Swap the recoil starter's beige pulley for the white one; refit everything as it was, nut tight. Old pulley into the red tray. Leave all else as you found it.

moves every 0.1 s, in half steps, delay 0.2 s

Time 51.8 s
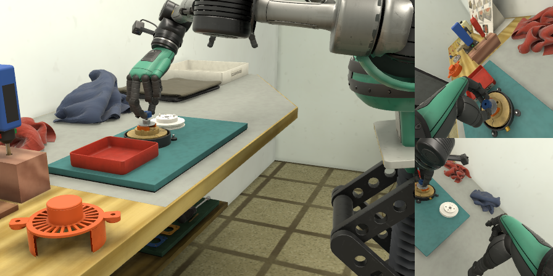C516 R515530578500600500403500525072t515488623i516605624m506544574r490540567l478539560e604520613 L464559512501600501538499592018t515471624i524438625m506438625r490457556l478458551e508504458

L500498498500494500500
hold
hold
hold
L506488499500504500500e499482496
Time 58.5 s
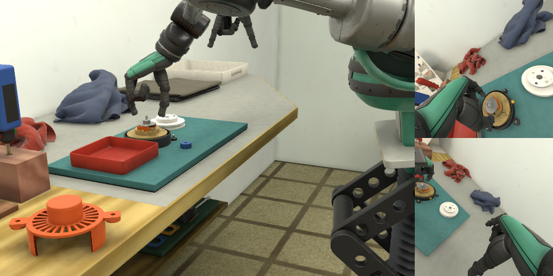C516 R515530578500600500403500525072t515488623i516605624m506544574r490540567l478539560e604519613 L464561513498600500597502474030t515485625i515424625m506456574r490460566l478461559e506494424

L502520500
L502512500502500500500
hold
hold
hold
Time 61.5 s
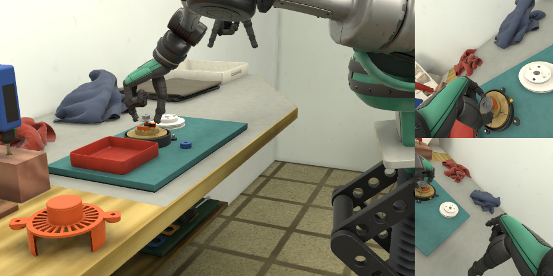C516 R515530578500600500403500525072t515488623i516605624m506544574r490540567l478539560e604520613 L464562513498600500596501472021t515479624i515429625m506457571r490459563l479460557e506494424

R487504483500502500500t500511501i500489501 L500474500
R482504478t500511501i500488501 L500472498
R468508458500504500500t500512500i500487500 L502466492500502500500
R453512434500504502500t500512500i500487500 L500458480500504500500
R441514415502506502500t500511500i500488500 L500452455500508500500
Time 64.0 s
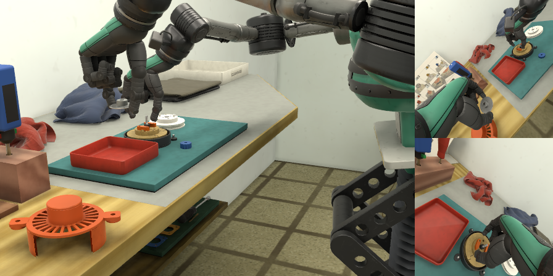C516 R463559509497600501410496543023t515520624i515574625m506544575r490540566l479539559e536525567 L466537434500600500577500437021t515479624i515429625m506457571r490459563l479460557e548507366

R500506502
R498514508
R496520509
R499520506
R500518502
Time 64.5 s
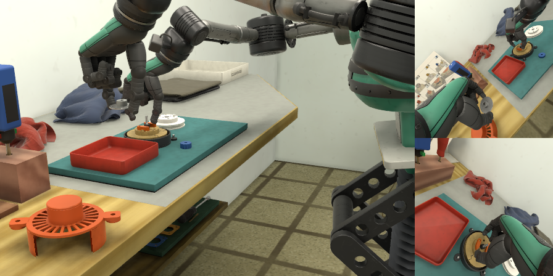C516 R463562510497600501410497543023t515520624i515574625m506544575r490540566l479539559e537526568 L466537434500600499577500437021t515479624i515429625m506457571r490459563l479460557e548507366

R500514500
R500510500
hold
hold
hold
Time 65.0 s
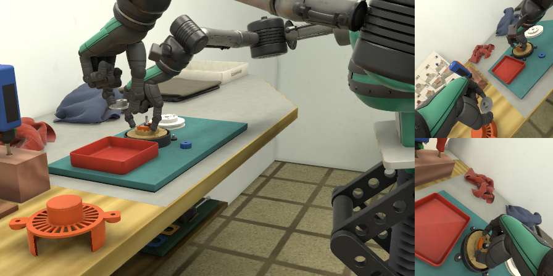C516 R463565510497600501410496543023t515520624i515574625m506544575r490540566l479539559e537527568 L466537434500600499577500437021t515479624i515429625m506457571r490459563l479460557e548507366

Rt500504500i500496500
hold
R500500498t500504500i500496500
Rt500504500i500496500
Ri500496500
Rt500503500i500496500
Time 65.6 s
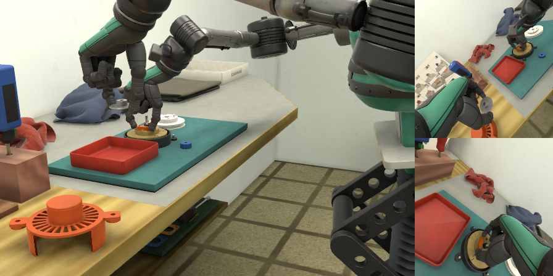C516 R463565510497600501410496543016t515525624i515569625m506543575r490540566l479539559e537527568 L466537434500600499577500437021t515479624i515429625m506457571r490459563l479460557e548507366

Rt500498500i500496500
Rt500501500i500499500m500500499
R500498500m500500498r500501499l500500499
R502494500t500504500i500499500
R500492500m500500498
Rr500500499l500500499
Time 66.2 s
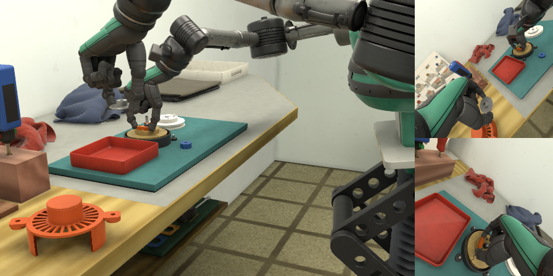C516 R463565510497600501410497543016t515525624i515568625m506544573r490540565l479539559e537527568 L466537434500600499577500437021t515479624i515429625m506457571r490459563l479460557e548507366

Ri500497499
hold
hold
R502494500i500498500
R502486500500502500500e500502498
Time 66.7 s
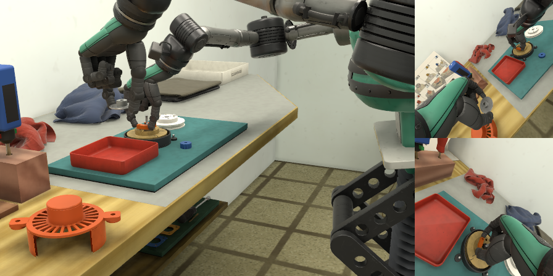C516 R463564510497600501410497543015t515526625i515567625m506544572r490540564l478539558e537527568 L466537434500600499577500437021t515479624i515429625m506457571r490459563l479460557e548507366

R500474502500508500500e495494493
R499466504500514500500e492478492
R502460517500522500500e492460498
R505460534500530500500e496452507
R508472555500536500500e502450519
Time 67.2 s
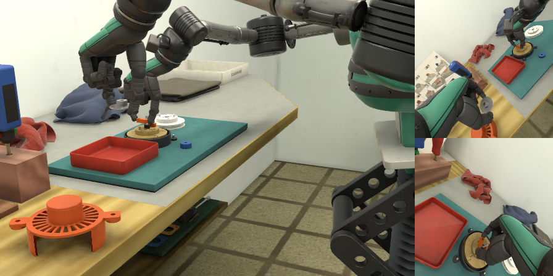C516 R463558511497600501414497550015t515526625i515568626m506543572r490540564l478539558e536523567 L466537434500600499577500437021t515479624i515429625m506457571r490459563l479460557e548507366

R510486566500538500500e507456526
R509494570500538500500e510472527
R509502570500536498500e511480525
R509508570500536498500e509482523
R509512570500538500500e511478523
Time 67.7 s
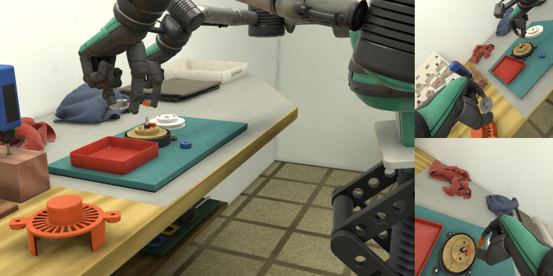C516 R465554525497600502432497573015t515526625i515568626m506543572r490540564l478539558e538514573 L466537434500600499577500437021t515479624i515429625m506457571r490459563l479460557e548507366

R510516568500538500500e512482521
R510520566500538500500e509482516
R509530561500538500500e509488514
R508534555500536500500
R504534538502526500500
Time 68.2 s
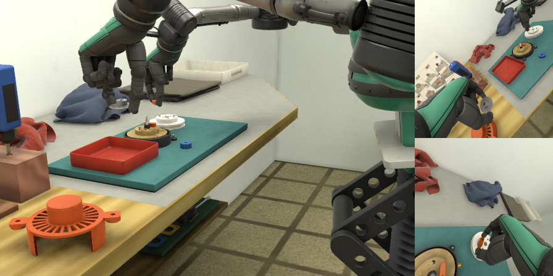C516 R468559543497600502462497593015t515526625i515568626m506543572r490540564l478539558e540509578 L466537434500600499577500437021t515479624i515429625m506457571r490459563l479460557e548507366

R504532519502514498500
R501518504
R502506500
hold
hold
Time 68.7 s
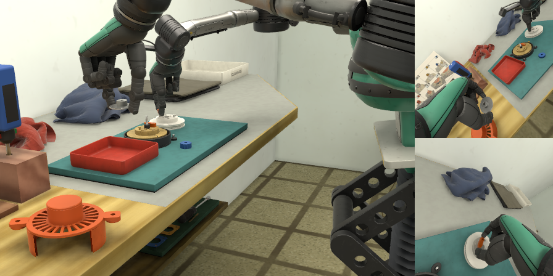C516 R469565549498600503474496597015t515526625i515568626m506543572r490540564l478539558e540511578 L466537434500600499577500437021t515479624i515429625m506457571r490459563l479460557e548507366

hold
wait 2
R500502500
R500506500
R500510500
R500510500
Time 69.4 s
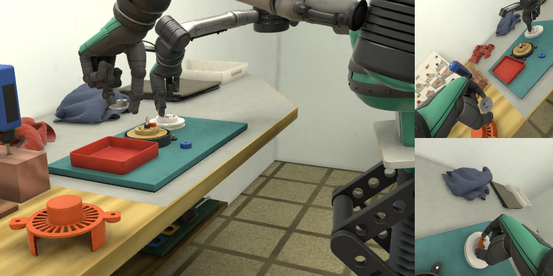C516 R469566549498600503474496597015t515526625i515568626m506543572r490540564l478539558e540512578 L466537434500600499577500437021t515479624i515429625m506457571r490459563l479460557e548507366

R500508500
R500504500
hold
hold
hold
Rt500501500i500499500
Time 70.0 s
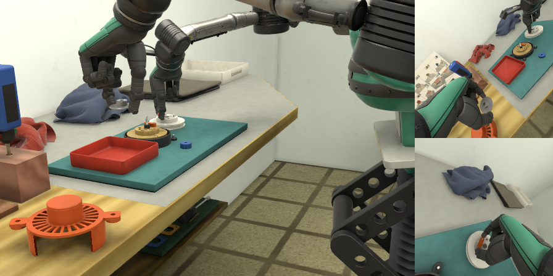C516 R469567548498600503474496597015t515526625i515568626m506543572r490540564l478539558e540512578 L466537434500600499577500437021t515479624i515429625m506457571r490459563l479460557e548507366

R502498500t500499500i500499500
Ri500501500
R500496500498500502500t500498500i500502500
R500484498t500498500i500503500
R499470496500496500500t500497500i500504500
R498460481500482500500t500495500i500505500m500500501r500500501l500500501
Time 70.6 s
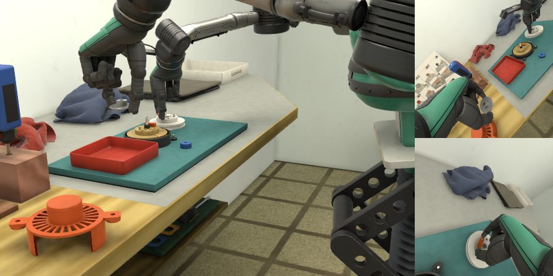C516 R469566548497600502474497597018t515524625i515569626m506543572r490540564l478539558e541512579 L466537434500600499577500437021t515479624i515429625m506457571r490459563l479460557e548507366

R497460467498470500500t500497500m500500502
R497464456498464498500r500500502
R497470450498462498500l501500501
R496478444498460498500m500500501
R494482443496462499500i500499500
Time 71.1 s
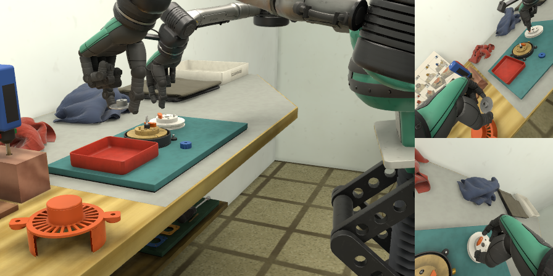C516 R468557539498600501449498586024t515520625i515574626m506543574r490540566l479539559e541507579 L466537434500600499577500437021t515479624i515429625m506457571r490459563l479460557e548507366

R494486443496462499500
R494490443498462500500
R497498442498462498500
R497504442498462498500
R496520452498462498500
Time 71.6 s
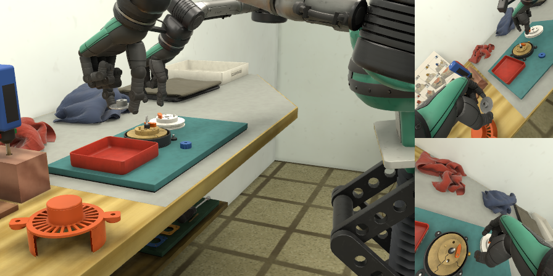C516 R466555525500600500425500567024t515520625i515574626m506543574r490540566l479539559e539505576 L466537434500600499577500437021t515479624i515429625m506457571r490459563l479460557e548507366

R498532463498464500500
R500540480498472500500
R499536494498482500500
R500530500
R500522502
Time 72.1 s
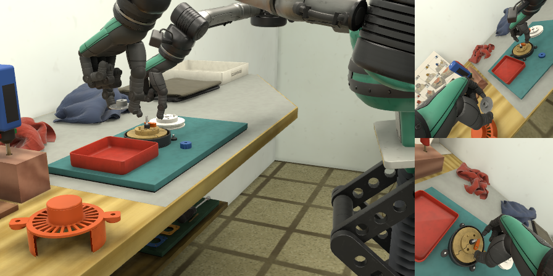C516 R466563517502600499410502544024t515520625i515574626m506543574r490540566l479539559e539509576 L466537434500600499577500437021t515479624i515429625m506457571r490459563l479460557e548507366

R500512500
R502504502500500500500
R502500500
hold
hold
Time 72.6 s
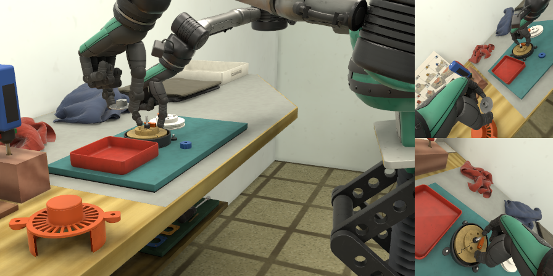C516 R466565518501600499410502543024t515520625i515574626m506543574r490540566l479539559e539510576 L466537434500600499577500437021t515479624i515429625m506457571r490459563l479460557e548507366

R500498500500502500500
R498496500500504500500
hold
R500498500
hold
hold
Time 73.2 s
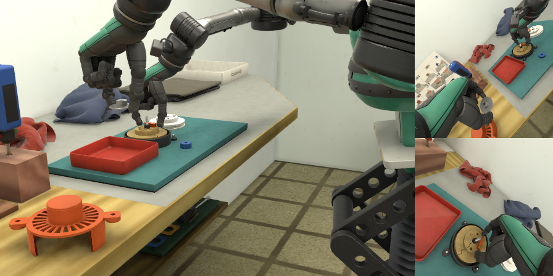C516 R465565517501600499411502545024t515520625i515574626m506543574r490540566l479539559e539510576 L466537434500600499577500437021t515479624i515429625m506457571r490459563l479460557e548507366

Rt500507500i500493500
hold
Ri500492499
Rt500501499i500492499
hold
Rt500504499i500498499
R502498500m500500499r500500499l500500499
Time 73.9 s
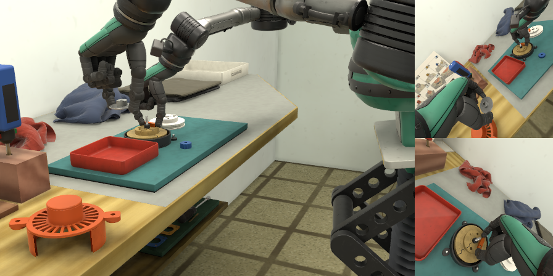C516 R465565517501600499411502545016t515524625i515566626m506543574r490540566l479539559e539510576 L466537434500600499577500437021t515479624i515429625m506457571r490459563l479460557e548507366

R502494500m500500498r500500498
R500492500
hold
hold
hold
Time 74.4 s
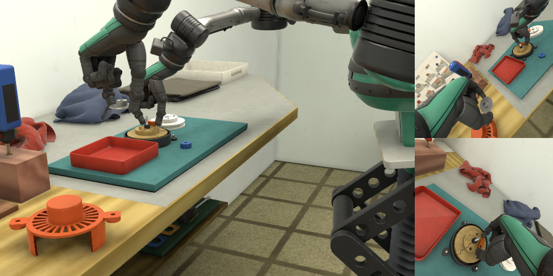C516 R465564518501600499411502545015t515525624i515567625m506543572r490540564l479539558e539510576 L466537434500600499577500437021t515479624i515429625m506457571r490459563l479460557e548507366

R500492500
R500484500500502500500
R500470500500508500500
R501460504500516500500
R507456524500526500500
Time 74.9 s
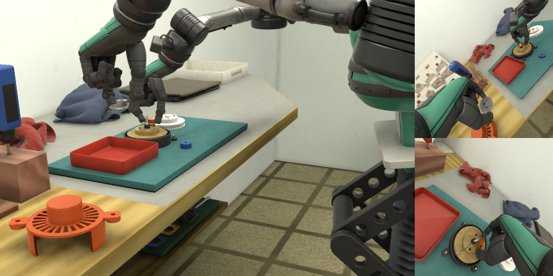C516 R465561517501600498412502547015t515525624i515567625m506543572r490540564l479539558e539508575 L466537434500600499577500437021t515479624i515429625m506457571r490459563l479460557e548507366

R514464546500534500500
R519476564500538500500
R521488570500540500500
R523500573498540498500
R523506573498540498500
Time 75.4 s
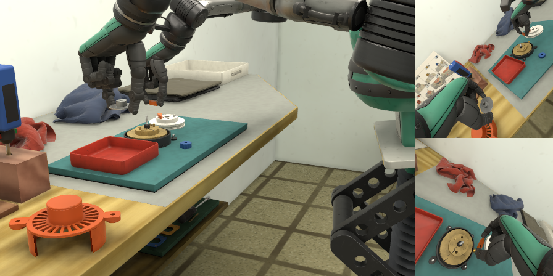C516 R468554527500600498426502567015t515525624i515567625m506543572r490540564l479539558e541505579 L466537434500600499577500437021t515479624i515429625m506457571r490459563l479460557e548507366

R523516573500540498500
R522522568500540500500
R521534564500540500500
R518540555500538498500
R512542538500528498500
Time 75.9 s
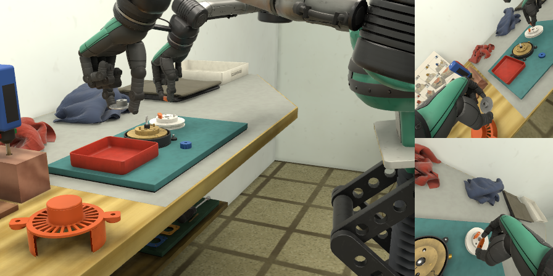C516 R474557545500600496454503589015t515525624i515567625m506543572r490540564l479539558e546507586 L466537434500600499577500437021t515479624i515429625m506457571r490459563l479460557e548507366

R506536518500516500500
R501522506
hold
hold
hold
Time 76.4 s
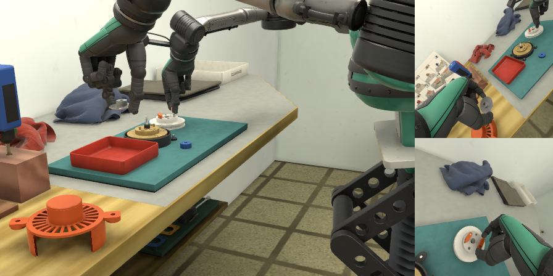C516 R476565552499600496470504595015t515525624i515567625m506543572r490540564l479539558e547511587 L466537434500600499577500437021t515479624i515429625m506457571r490459563l479460557e548507366

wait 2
R500498498501500496500
R500500498501498494500
R498504498
R500508500
R500510500
R502510500
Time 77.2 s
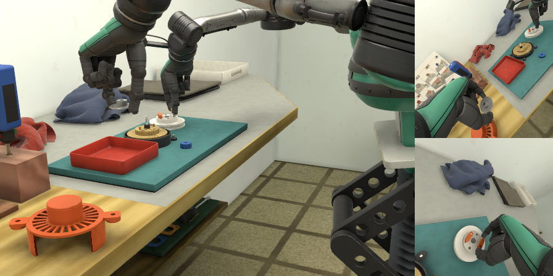C516 R476566551502600497469504595015t515525624i515567625m506543572r490540564l479539558e546511586 L466537434500600499577500437021t515479624i515429625m506457571r490459563l479460557e548507366

hold
R500502500
R500500500
hold
hold
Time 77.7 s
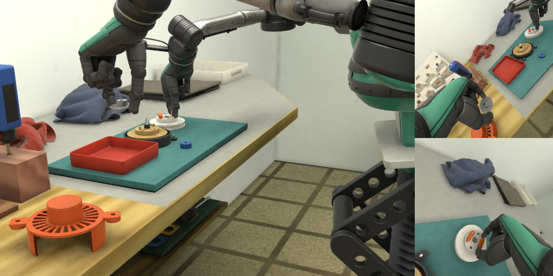C516 R476567551502600497469504595015t515525624i515567625m506543572r490540564l479539558e546512586 L466537434500600499577500437021t515479624i515429625m506457571r490459563l479460557e548507366

hold
hold
hold
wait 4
R500500500500502498500
hold
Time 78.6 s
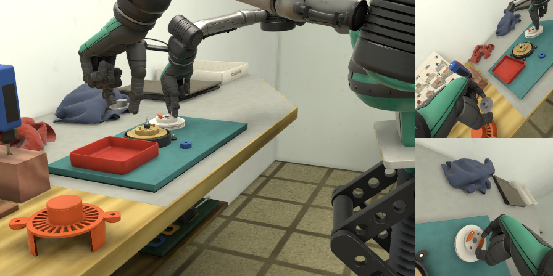C516 R476567551502600497469504595015t515525624i515567625m506543572r490540564l479539558e546511586 L466537434500600499577500437021t515479624i515429625m506457571r490459563l479460557e548507366

R500502500
hold
hold
hold
R500504500
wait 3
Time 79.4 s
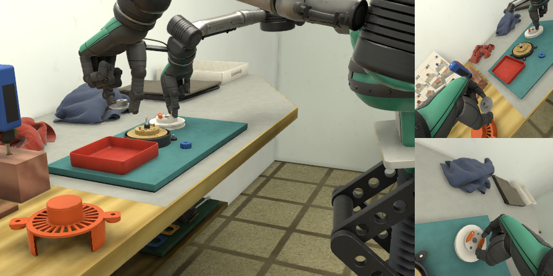C516 R476567551503600497470504595014t515525624i515567625m506543572r490540564l479539558e545512586 L466537434500600499577500437021t515479624i515429625m506457571r490459563l479460557e548507366

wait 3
R502502502t500502500i500499500
R502500502t500501500i500499500
Rt500499500i500501500
R500498500t500498500i500502500
R498486498t500498500i500503500
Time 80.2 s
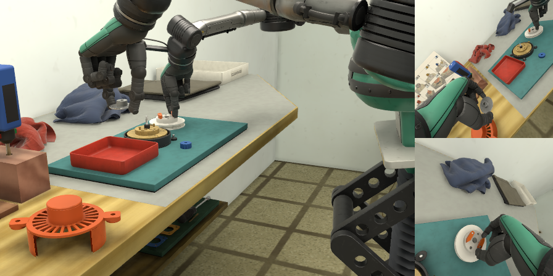C516 R476567551503600497470504595015t515525625i515566625m506543572r490540564l479539558e546512586 L466537434500600499577500437021t515479624i515429625m506457571r490459563l479460557e548507366

R497470493500496500500t500497500i500504500
R492456474500486502500t501492499i500509500m500500501r500500501
R487452450502474502500t501487500i500514501l500500501
R480456426501466504500t501485500i500516501m500500502
R474464412501462504500t500490500i500511500r500500501
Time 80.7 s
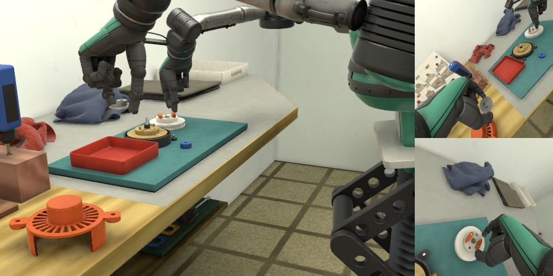C516 R475561548502600497464504593025t515519624i515574625m506543573r490540565l479539558e544508584 L466537434500600499577500437021t515479624i515429625m506457571r490459563l479460557e548507366

R470474403501460504500
R470482403501460504500
R472496406499462504500
R474510412499464504500
R484532435499468504500
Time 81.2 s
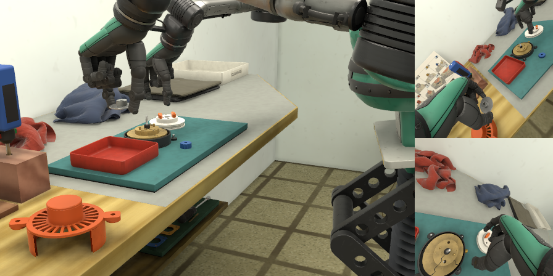C516 R468554526500600499435501576043t515507624i515587625m506543574r490540566l479539559e538505572 L466537434500600499577500437021t515479624i515429625m506457571r490459563l479460557e548507366

R490546461499472504500
R497550485
R500544498500494502500
R502536500
R500524500
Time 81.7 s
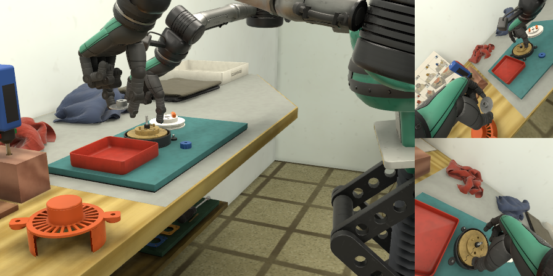C516 R464563514498600499420499561044t515507624i515587625m506543574r490540566l479539559e536509568 L466537434500600499577500437021t515479624i515429625m506457571r490459563l479460557e548507366

R500512500
hold
hold
hold
Rt500506500i500495500
